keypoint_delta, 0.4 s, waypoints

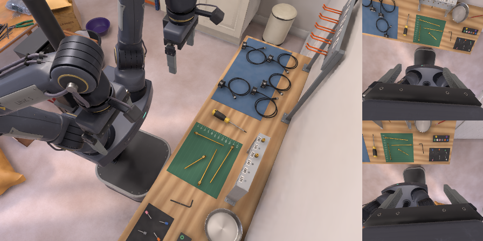R -165 487 249, 0 100 0, -42 0 -91, 110. L -4 472 481, 0 100 0, -42 0 -91, 110. Base. Camera 1036, -1 87 49, 100 1 0

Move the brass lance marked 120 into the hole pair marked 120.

R500500500 L500500499 B571485456
